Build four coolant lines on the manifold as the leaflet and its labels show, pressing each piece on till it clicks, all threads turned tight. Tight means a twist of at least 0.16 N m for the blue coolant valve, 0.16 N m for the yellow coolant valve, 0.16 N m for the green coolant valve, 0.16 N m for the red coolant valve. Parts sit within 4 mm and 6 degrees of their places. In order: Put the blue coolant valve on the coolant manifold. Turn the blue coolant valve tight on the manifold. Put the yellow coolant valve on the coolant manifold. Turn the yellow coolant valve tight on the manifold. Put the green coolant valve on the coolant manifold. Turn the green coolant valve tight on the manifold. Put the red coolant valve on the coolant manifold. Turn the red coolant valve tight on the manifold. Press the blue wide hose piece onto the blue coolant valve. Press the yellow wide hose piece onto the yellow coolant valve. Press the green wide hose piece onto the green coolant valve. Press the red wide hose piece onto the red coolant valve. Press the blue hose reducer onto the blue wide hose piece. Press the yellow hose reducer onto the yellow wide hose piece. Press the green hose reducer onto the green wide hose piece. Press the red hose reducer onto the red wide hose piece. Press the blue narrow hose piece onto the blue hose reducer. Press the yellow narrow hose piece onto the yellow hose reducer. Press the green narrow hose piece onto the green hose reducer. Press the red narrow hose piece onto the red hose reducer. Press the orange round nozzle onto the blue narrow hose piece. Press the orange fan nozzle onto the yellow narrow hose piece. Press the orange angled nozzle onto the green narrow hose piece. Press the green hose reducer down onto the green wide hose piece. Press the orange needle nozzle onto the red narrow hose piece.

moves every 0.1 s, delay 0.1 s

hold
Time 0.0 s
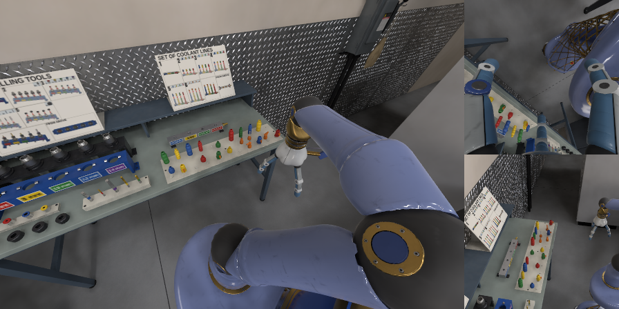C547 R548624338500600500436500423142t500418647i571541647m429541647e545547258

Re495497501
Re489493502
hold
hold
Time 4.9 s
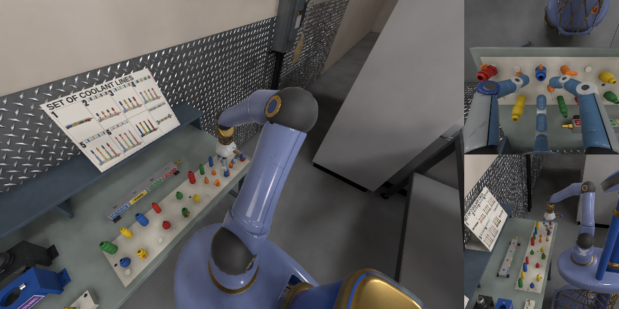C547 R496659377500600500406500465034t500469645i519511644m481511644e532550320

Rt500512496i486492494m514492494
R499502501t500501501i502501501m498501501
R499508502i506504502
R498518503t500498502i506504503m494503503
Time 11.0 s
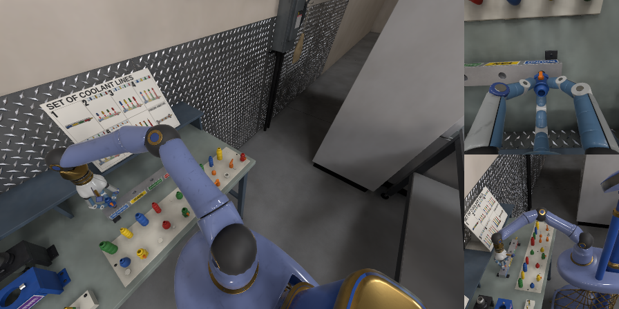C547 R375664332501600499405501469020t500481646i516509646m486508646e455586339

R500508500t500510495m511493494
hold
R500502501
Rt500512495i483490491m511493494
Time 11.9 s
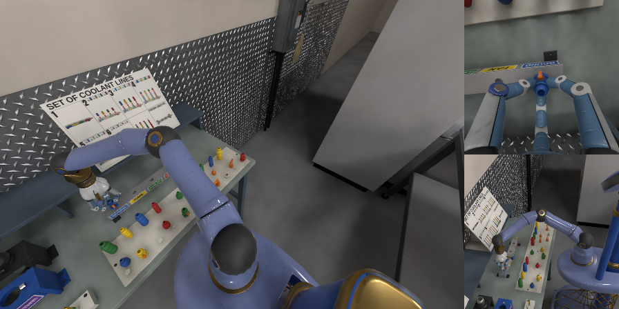C547 R375668332501600499402500480020t500480646i517508646m486507645e455587339

R501501501500552500500
R501502501500558500500m513492493e502496499
R501502500500560500500
R501501500500559500500e502497500
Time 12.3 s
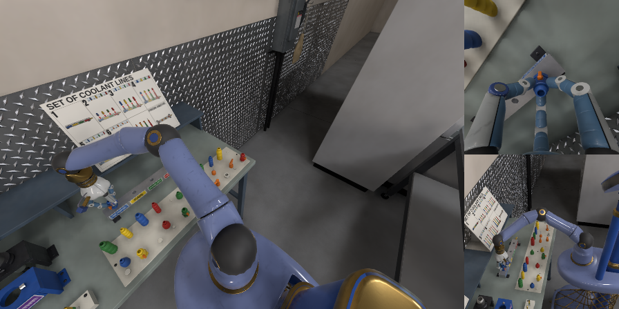C547 R375668332499600498413500550020t500480646i517507646m486507645e455585339

R501501500500559500500
R500502500500559500500e501498500
R500502499500559500500e500499500
R500501499500560500500e500500500
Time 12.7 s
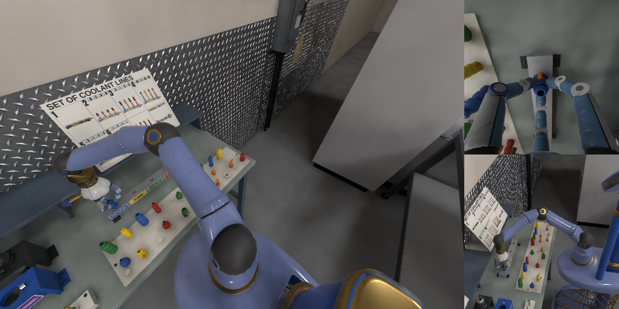C547 R376668332498600499480500598020t500480646i516508646m486507646e456584338

R500501499500559500500t500513494i483490490m513491493e500500500
R499502499500559500500e499502500
R499502499500559500500e499503501
R499501499500559500500e498503501
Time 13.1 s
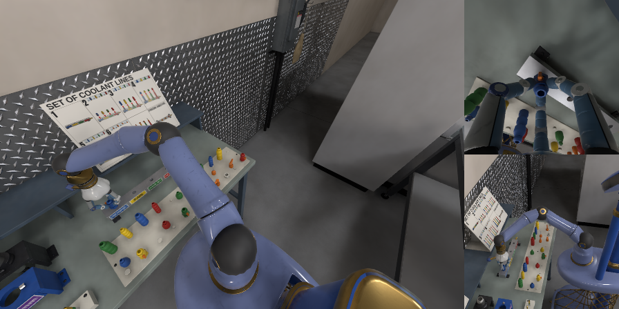C547 R376668332498600501560500580020t500480646i516508646m485507646e456583338

R499501501499555500500
R499501502499535500500
R499501502500514500500
hold
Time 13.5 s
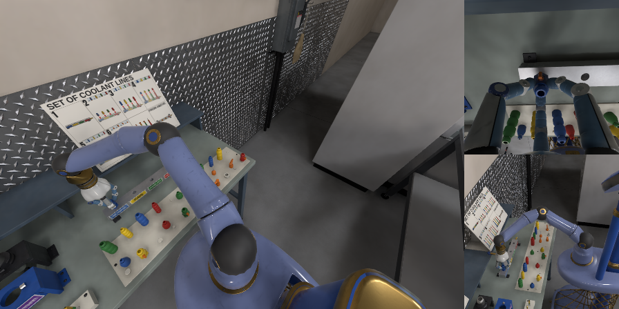C547 R376668332499600500595501531020t500480646i516508646m485507646e456583338

hold
Rt500509496i488491493m510494494
R500500502t500503499i496497498m504498498
Rt500499500i501500500m499500500
R499499501t500499500i501501500m499500500
R499493502500496500500t500498500i502501500m499501500
R499488502500491499500t500498500i502501500m499501500e501501501
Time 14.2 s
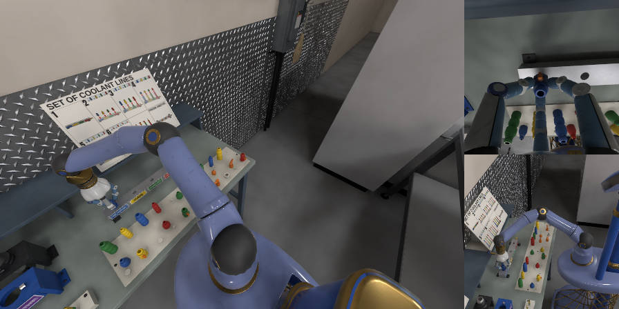C547 R376667332499600500595501530024t500478646i517509646m482508646e456583337

R499488501500483499500t500497500i503501500m499501500e501503502
R500493500500474500500t500499500i502501500m499501499e501505504
R500497500500462500500i503502500m497503500
R500499500500451500500t500499500
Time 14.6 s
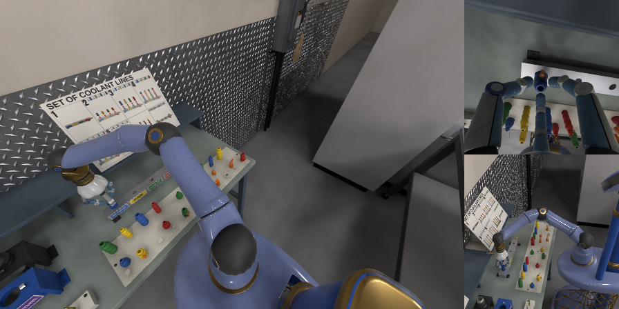C547 R376663332500600500582500557029t500476646i519510646m481509646e456584338

R500500500500445500500
R500500500500443500500m499502500
R500500500500444500500
R500500500500444500500
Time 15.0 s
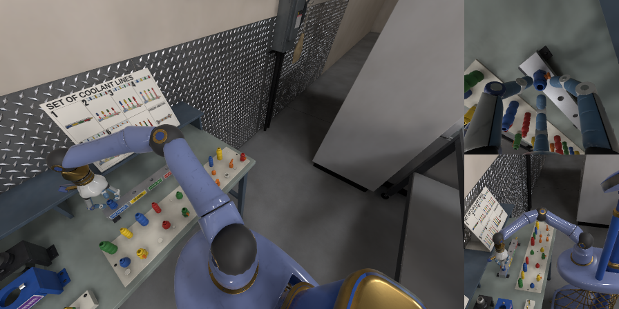C547 R376663332500600500519500598033t500475646i521512646m479512646e457587341

R500500500500444500500
R500500501500444500500
R500500500500444500500
R500500500500444500500
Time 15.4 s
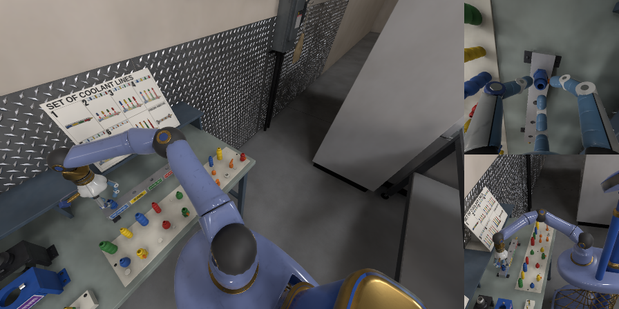C547 R376663332499600500442500581034t500475646i521512646m478513646e457591343

R500500500500444500500
R500500500500444500500
R500500500500444500500e499503501
R500500500500445500500
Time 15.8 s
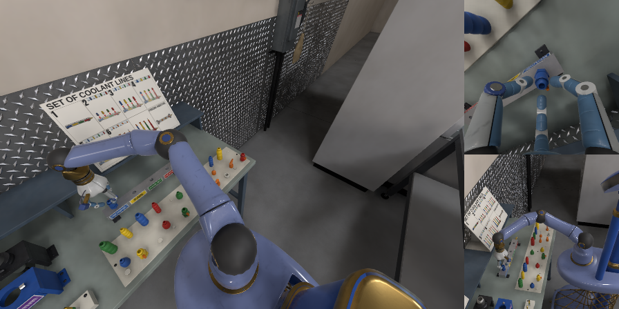C547 R376663332500600500401500514034t500475646i521512646m478513646e457595344

R500500500500444500500
R501500500500444500500e499499499
R501499500500444500500
R500499500500445500500
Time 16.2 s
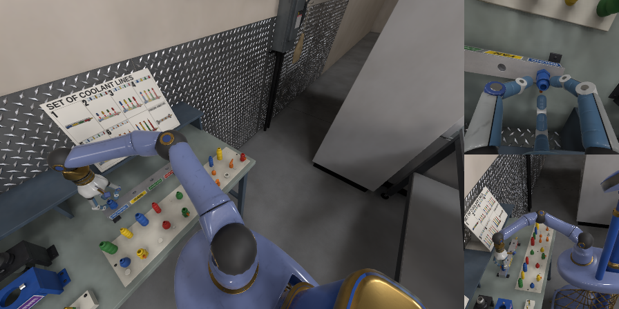C547 R376663332500600500421500439034t500475646i521512646m478513646e457595344

R500502500500452500500
R500504500500459500500t500502500i499500500m502499500e499499499
R500509500500472500500t500504500i497499500m504498500
R500512500500484500500t500504500
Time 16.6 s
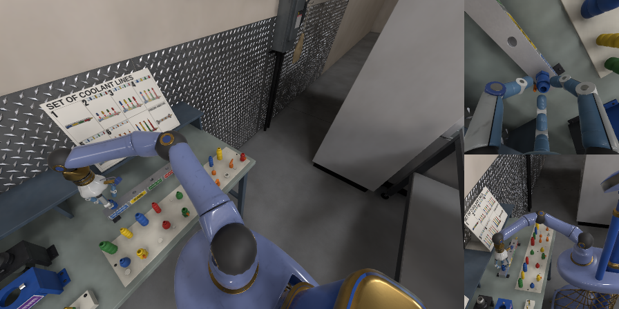C547 R376664332501600500474500403032t500476646i521512646m479512646e457596344

R500510500500493500500t500504500i497498500m504498500
Rt500504500i497498500m503498500
Rt500501500i501500500m500499500
Rt500504498i494497497m507496496
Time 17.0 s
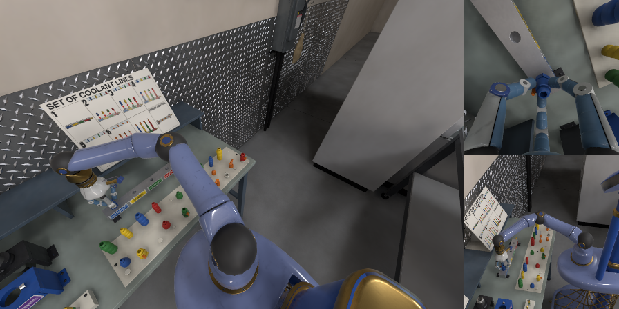C547 R376668332501600500484500401024t500481646i518510646m482510647e457598345

Rt500510495i486492493m515491492
Rt500515492i479488488m521488487
R500499500500502500500t500516491i476487485m524487484
R501499500500511500500t500515492i477488486m523488485
R501499500500524500500m522488486
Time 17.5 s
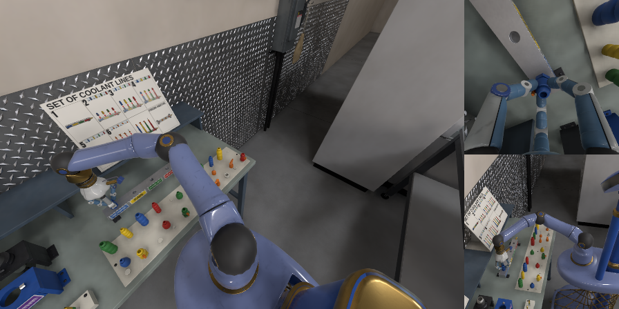C547 R376668332501600500483500402019t500485644i517509645m484508645e457598345

R502499500501539500500
R502499500501551500500
R502499499500557500500
R502499499500558500500
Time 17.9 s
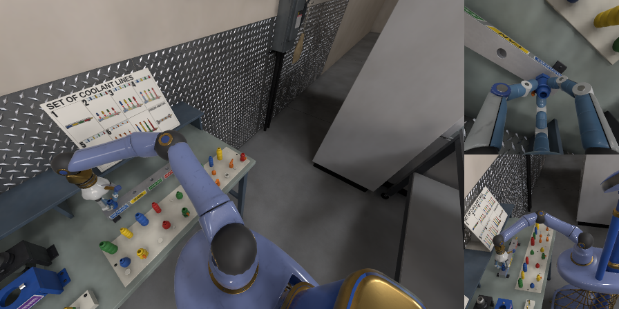C547 R376668332500600500436500423019t500485644i517509645m484508645e457595344

R501499498500558500500
R501499498500559500500t500513493i478489487
R501499498500558500500
R500499498500558500500
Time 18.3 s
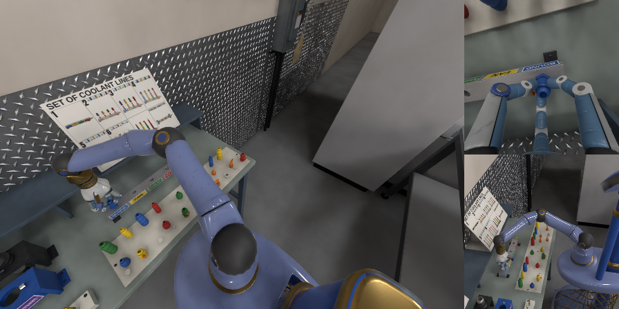C547 R377668332500600500400500495019t500485644i517509645m484508645e457591342

R500499498500558500500
R500499498500558500500
R499499498500559500500
R499499498500559500500e498494495
